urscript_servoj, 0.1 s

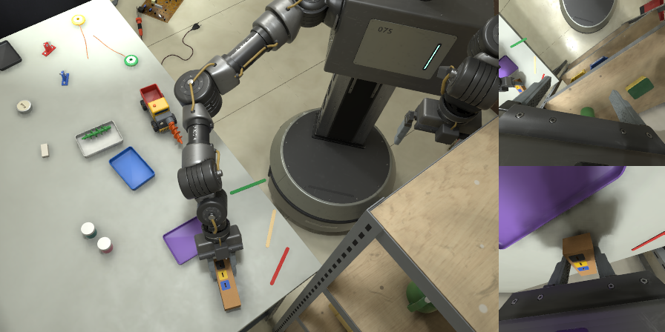R joints 70 40 -66 67 -60 -13 77, 721 -326 754, 48 26 -84, -47 88 0, 42. L joints 159 -3 -138 95 -28 64 -164, 455 43 1120, 0 0 -100, 0 100 0, 110. Torso joints 595. Camera 1017 -274 1931, -46 -4 -89, -21 98 7
servoj([1.2241, 0.6932, -1.1574, 1.1613, -1.0452, -0.2249, 1.3388]) # right
rq_move(158) # right
servoj([2.7769, -0.0534, -2.4053, 1.6661, -0.4842, 1.1210, -2.8694]) # left
rq_move(0) # left
set_torso([0.595])

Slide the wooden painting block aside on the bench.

servoj([1.2689, 0.6740, -1.1953, 1.0057, -1.0648, -0.0582, 1.1114]) # right
rq_move(181) # right
servoj([2.7771, -0.0526, -2.4056, 1.6670, -0.4841, 1.1205, -2.8696]) # left
